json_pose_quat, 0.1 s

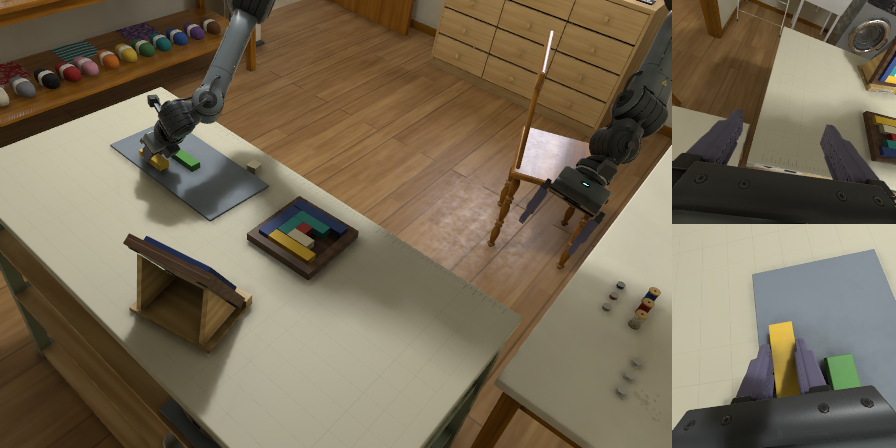R 239 -557 43, -24 -57 -79, -92 39 0, 28. L 387 403 252, 68 -36 -64, -36 -92 13, 94. Base. Camera 1255 179 939, -72 -16 -68, -30 95 10
{"right": {"position": [0.239, -0.557, 0.043], "rotation": [0.273, 0.521, -0.789, 0.178], "gripper": 0.028}, "left": {"position": [0.387, 0.403, 0.252], "rotation": [0.137, 0.895, -0.138, 0.402], "gripper": 0.094}, "base": [0.000, 0.000, 0.000]}

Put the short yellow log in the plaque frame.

{"right": {"position": [0.242, -0.550, 0.074], "rotation": [0.270, 0.533, -0.781, 0.183], "gripper": 0.000}}
